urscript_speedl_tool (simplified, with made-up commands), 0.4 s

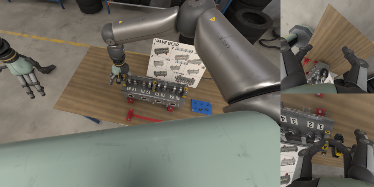R -106 580 387, 0 100 -1, -100 0 -8, 9, tips 0 -15 145, 23 78 145, 0 12 146, -23 82 144. L -503 465 309, -1 100 0, -29 0 96, 83, tips 0 52 145, 23 -102 130, 0 -49 146, -23 -102 129. Base. Camera 779, 0 90 44, 100 0 0

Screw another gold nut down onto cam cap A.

right: speedl(in_tool([-0.001, 0.001, -0.001, 0.00, 0.00, 1.08]), a=5)
right: rq_move(237)
right: set_thumb([0.000, -0.022, 0.007])
right: set_index([0.000, 0.000, 0.000])
right: set_middle([0.000, 0.019, 0.003])
right: set_ring([0.000, 0.000, 0.000])
left: speedl(in_tool([0.000, 0.000, 0.000, 0.00, 0.00, 0.00]), a=5)
left: rq_move(85)
left: set_thumb([0.000, 0.000, 0.000])
left: set_index([0.000, 0.000, 0.000])
left: set_middle([0.000, 0.000, 0.000])
left: set_ring([0.000, 0.000, 0.000])
set_base([0.000, 0.000, 0.000])
